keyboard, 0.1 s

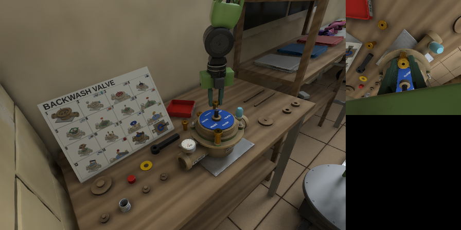R 125 391 601, 0 100 0, 100 0 7, 26. Base. Camera 529, -6 57 82, 99 11 0

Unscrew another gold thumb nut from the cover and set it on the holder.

> q9 x8
